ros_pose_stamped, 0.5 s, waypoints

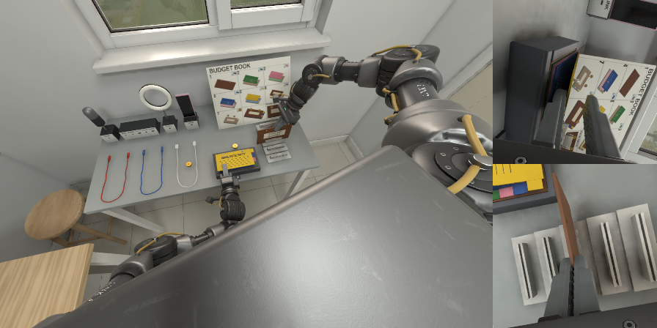R 537 -411 122, 9 39 -91, 98 -21 0, 2. L 481 -115 61, 95 -24 -21, 20 -5 98, 19. Base. Camera 110 -31 728, 45 -23 -86, -46 -89 0
right_pose: {position: {x: 0.5370, y: -0.4109, z: 0.1217}, orientation: {x: -0.762, y: -0.614, z: -0.162, w: 0.129}}
right_gripper: {position: 0.0018}
left_pose: {position: {x: 0.4806, y: -0.1153, z: 0.0613}, orientation: {x: 0.615, y: 0.476, z: 0.385, w: 0.497}}
left_gripper: {position: 0.0193}
base: {forward: 0.0000, left: 0.0000, turn_left: 0.000}

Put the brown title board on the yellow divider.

right_pose: {position: {x: 0.5361, y: -0.4104, z: 0.1475}, orientation: {x: -0.765, y: -0.607, z: -0.165, w: 0.138}}
right_gripper: {position: 0.0000}
left_pose: {position: {x: 0.4515, y: -0.1000, z: 0.0715}, orientation: {x: 0.628, y: 0.453, z: 0.372, w: 0.512}}
